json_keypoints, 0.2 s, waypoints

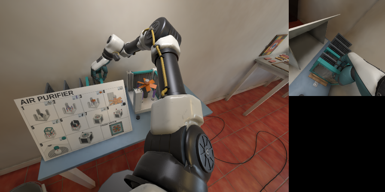R 521 -476 187, 0 -1 -100, 64 77 0, 10, tips 16 37 123, 22 62 125, 3 62 124, -10 40 66, -21 39 60. Base. Head -64 42. Camera 77 -81 610, 26 -66 -70, -89 -44 9
{"arm": {"points": [520.1, -475.2, 306.6, 511.0, -487.5, 186.7, 530.3, -464.5, 186.6], "thumb": [15.6, 37.2, 122.7], "index": [21.6, 62.3, 124.7], "middle": [2.8, 62.0, 124.3], "ring": [-9.7, 40.2, 65.7], "little": [-21.4, 39.1, 59.6]}, "base": [0.0, 0.0, 0.000], "head": [-1.115, 0.734]}

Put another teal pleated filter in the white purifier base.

{"arm": {"points": [498.8, -467.4, 360.7, 501.6, -486.8, 241.9, 510.7, -469.0, 240.9], "thumb": [18.0, 53.6, 116.2], "index": [21.1, 55.2, 122.6], "middle": [3.4, 55.1, 121.4], "little": [-21.3, 39.1, 59.2]}, "base": [0.5, 0.5, 0.000], "head": [-1.113, 0.733]}
